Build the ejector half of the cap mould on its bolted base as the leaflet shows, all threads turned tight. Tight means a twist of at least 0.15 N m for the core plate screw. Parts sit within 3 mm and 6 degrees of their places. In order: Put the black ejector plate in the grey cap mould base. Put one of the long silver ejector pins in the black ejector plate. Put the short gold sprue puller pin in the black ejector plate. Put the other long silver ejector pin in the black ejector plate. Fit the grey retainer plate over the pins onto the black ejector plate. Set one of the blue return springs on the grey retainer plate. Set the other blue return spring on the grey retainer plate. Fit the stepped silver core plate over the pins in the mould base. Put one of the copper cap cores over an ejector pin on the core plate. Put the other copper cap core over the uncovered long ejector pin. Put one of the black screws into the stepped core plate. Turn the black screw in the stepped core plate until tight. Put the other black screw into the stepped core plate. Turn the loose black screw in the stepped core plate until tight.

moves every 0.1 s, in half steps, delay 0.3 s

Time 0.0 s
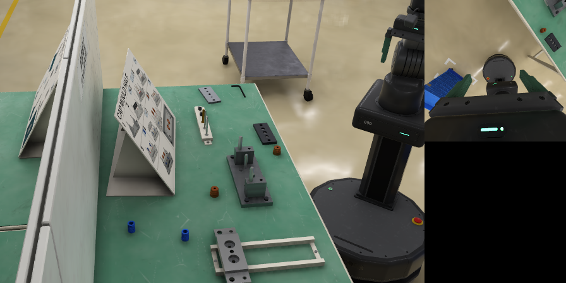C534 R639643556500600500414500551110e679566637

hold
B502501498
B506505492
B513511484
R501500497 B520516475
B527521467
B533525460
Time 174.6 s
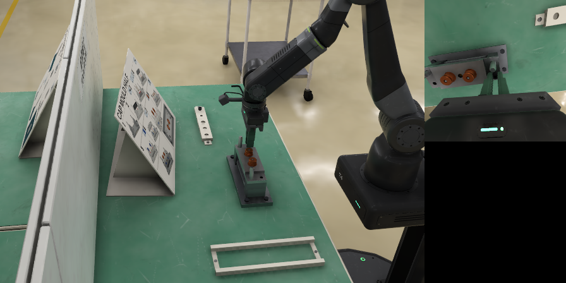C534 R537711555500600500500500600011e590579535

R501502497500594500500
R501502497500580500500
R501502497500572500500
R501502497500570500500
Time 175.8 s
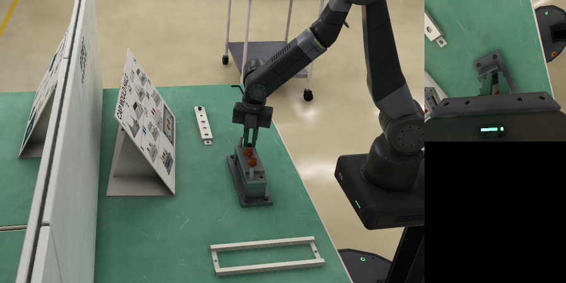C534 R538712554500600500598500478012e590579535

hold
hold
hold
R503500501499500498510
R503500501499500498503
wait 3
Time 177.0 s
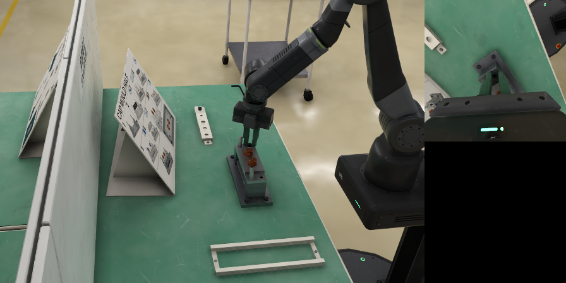C534 R538712554499600501594501465015e590578535

R492428517
R481400537498502501512
R471448561
R455504586
R449528597
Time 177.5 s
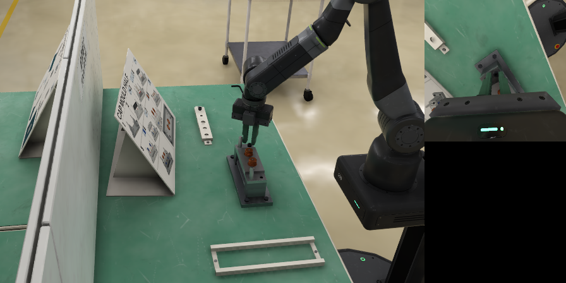C534 R537706556500600501594501466015e595576536

R450528599
R452526598
R452526598
R451526596
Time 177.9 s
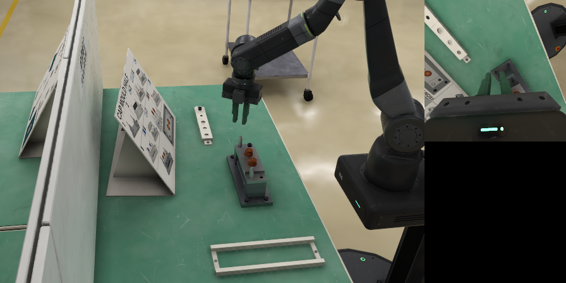C534 R528701572500600499594500465027e590579543

R451526596
R453526596
R453526596
R451526596
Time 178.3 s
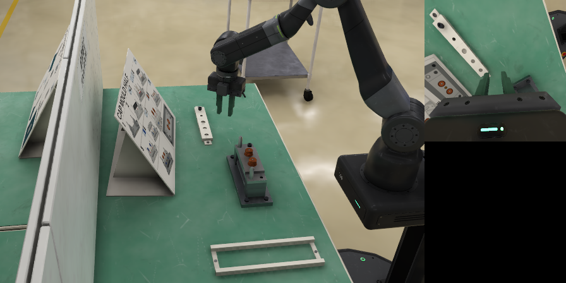C534 R518707593500600499594499465027e577589555

R453526596
R457528585
R466528570
R477526546
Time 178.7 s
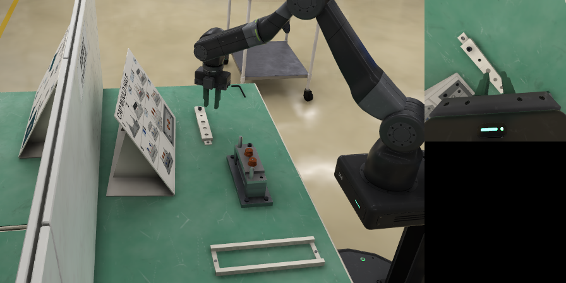C534 R507713614500600499594499465027e567602567

R488522523
R497512508
R501504502
hold
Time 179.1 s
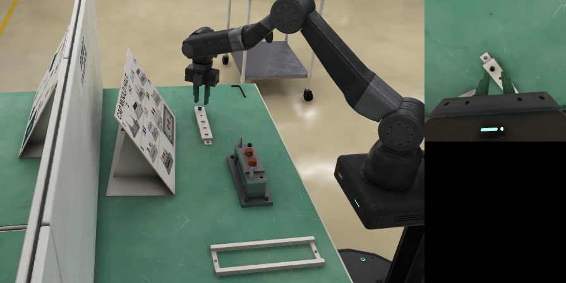C534 R499720629500600499594499465027e561615577

hold
hold
hold
R502496499
hold
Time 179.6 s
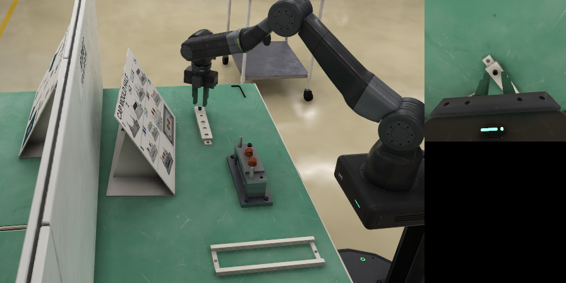C534 R498722631500600500594500465027e560617578

R504496498
hold
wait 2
R501498497
hold
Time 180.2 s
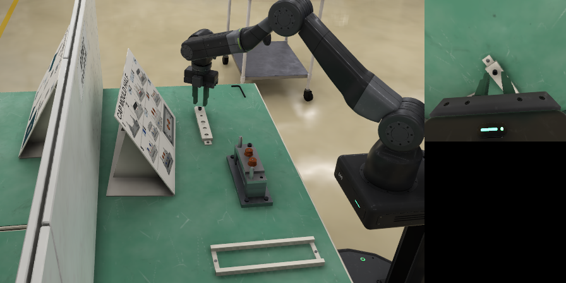C534 R499721630500600500594500465027e560617578

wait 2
R502508499
R500518500
R499520498
R501514497
R504508498
hold
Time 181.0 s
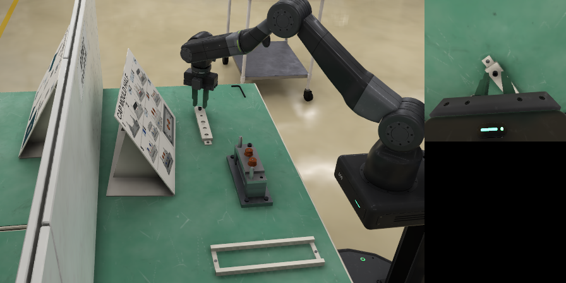C534 R498724631500600500594500465027e559618578

hold
R501498497501500502474
hold
hold
hold
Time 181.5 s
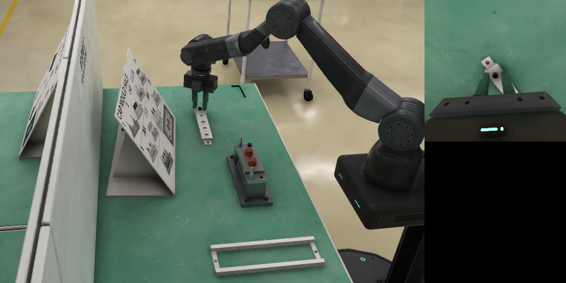C534 R498726631500600500594500465027e559619578

hold
hold
hold
hold
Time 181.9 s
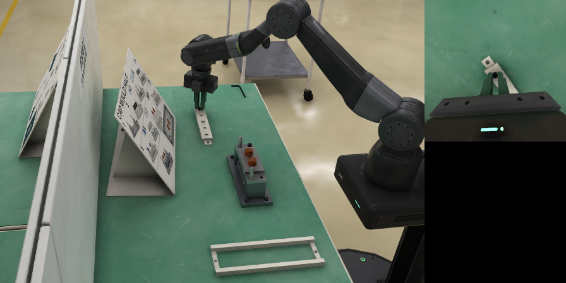C534 R498726630499600500594501465011e559619578

R502480499
R505462496
R513444475500494500500
R523436448500488500500
R531446423500484500500
R538462408499480498500
R540472403499478498500
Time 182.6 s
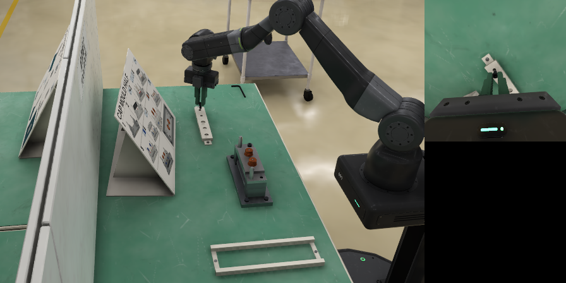C534 R499721630499600500594501465011e561614576

R540470403500478500500
R540470403500478500500
R542470402499478498500
R542472402499478498500
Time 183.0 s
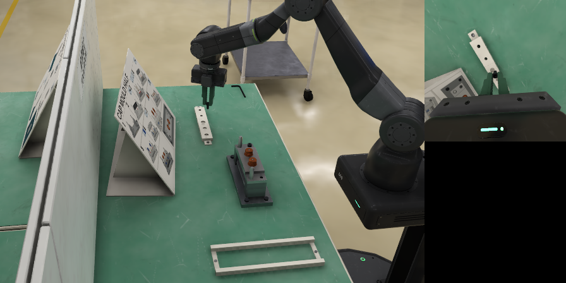C534 R506710611500600500598500480011e568600565

R540472403500478500500
R540472403500478500500
R542470402497478499500
R542470402497478499500
